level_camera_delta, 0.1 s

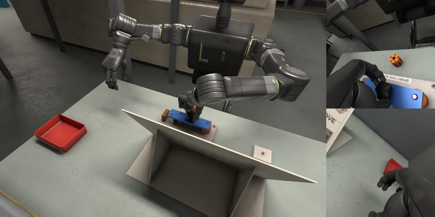R -176 434 628, 0 100 0, -44 0 -90, 54, tips 15 12 125, 23 81 125, 6 81 125, -10 40 66, -22 39 60. L 115 488 497, 0 100 0, 29 0 -96, 33, tips 14 -21 125, 25 -70 125, 6 -69 125, -10 -43 56, -22 -42 51. Base. Camera 1426, 1 68 73, 100 -1 0

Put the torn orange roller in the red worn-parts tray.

R501500500500500500501t501499500i500499500m500499500r500500500l500500499 L501501500500441500503t501501499i500498500m500498500r500500500l500500500 B500500500
